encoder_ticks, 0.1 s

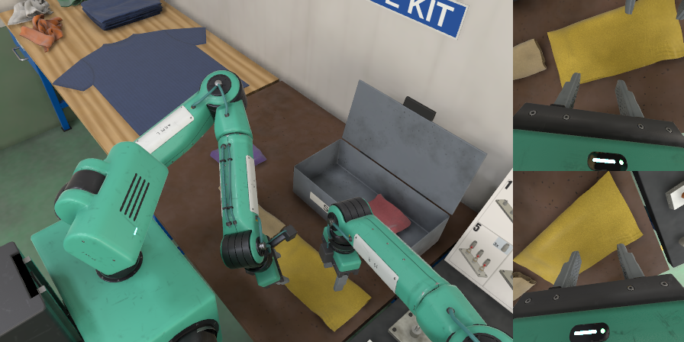R joints 114 41 -112 120 -73 78 -81, 464 -160 96, -9 -1 -100, -43 -90 4, 56. L joints 111 1 -102 129 75 -87 105, 378 -62 92, 51 0 -86, -37 -91 -22, 54. Torso joints 510. Base. Camera -7 -480 1012, 43 55 -71, 78 -63 -2
3342,2515,773,3415,1220,2935,1121,56,3306,2054,886,3513,2897,1058,3238,54,510,0,0,2048

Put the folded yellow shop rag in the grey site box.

3322,2488,786,3391,1229,2936,1034,56,3299,2025,881,3498,2871,1034,3345,58,510,0,0,2048
